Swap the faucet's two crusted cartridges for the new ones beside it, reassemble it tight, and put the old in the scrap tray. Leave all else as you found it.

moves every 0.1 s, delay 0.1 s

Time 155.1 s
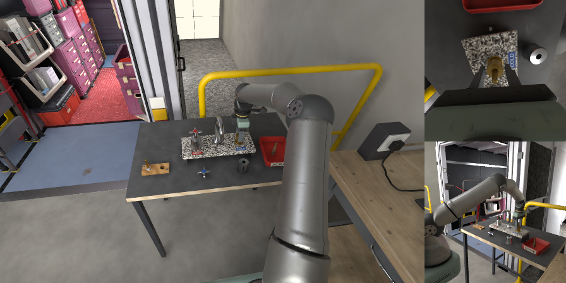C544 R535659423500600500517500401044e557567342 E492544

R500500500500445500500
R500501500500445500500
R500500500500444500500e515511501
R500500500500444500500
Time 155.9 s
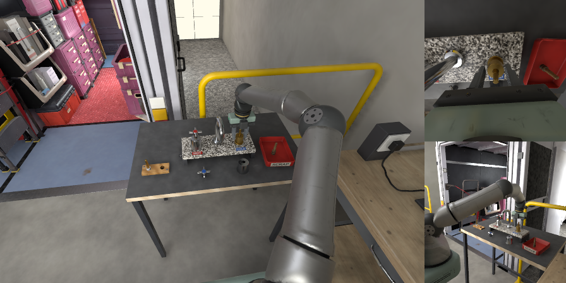C544 R535659423500600500598500521044e567575343 E492544

R500501500500493500460
R500500500500499500461
hold
R499500500500513500500
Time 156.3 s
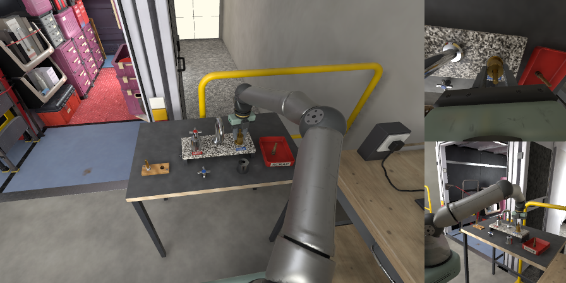C544 R535659423500600500595500531035e568576343 E492544

R499501500500536501500
R499501500500552501500
R499501499500556500500e491492499
R499501500500556500500
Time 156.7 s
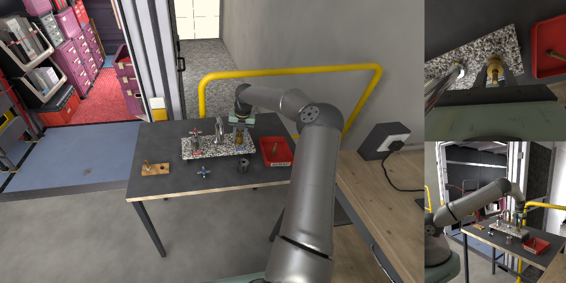C544 R535659423500600500597500474035e565573342 E492544

R499501500500556500500
R500501500500556500500
R500501500500557500500
R500501500500557500500
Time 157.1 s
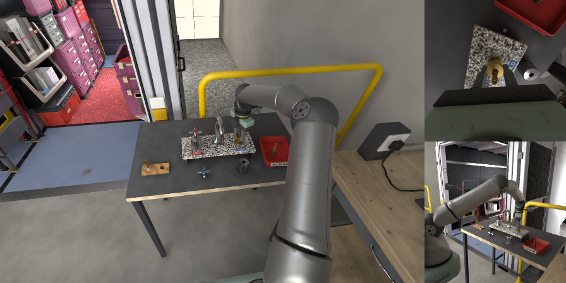C544 R535659423500600500542500409035e561569342 E492544

R500501500500556500500e489494500
R500501499500556500500
R500501499500556500500
R500501499500557500500
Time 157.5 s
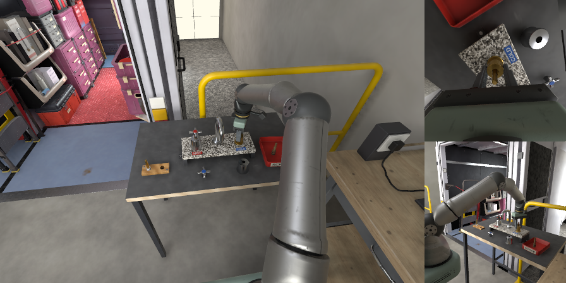C544 R535659423500600500458500409035e555566342 E492544

R500501499500557500500
R500501499500557500500
R500501499500556500500
R500501499500556500500
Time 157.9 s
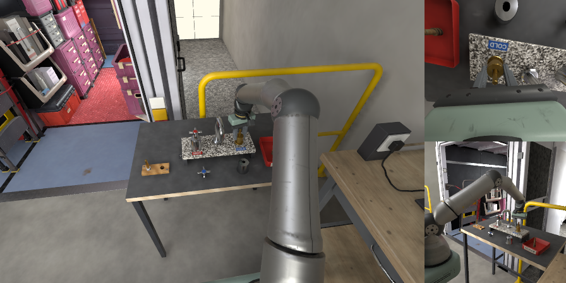C544 R535660423500600500403500474035e548563342 E492544

R500501499500556500500e488498500
R500501499500556500500
R500501499500557500500
R499501499500557501500
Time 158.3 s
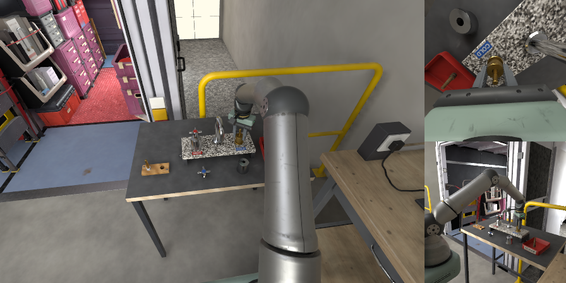C544 R535659423500600500418500557035e542562341 E492544

R499501499500556501500
R499501499500556500500
R499501499500556500500
R499501499500556500500
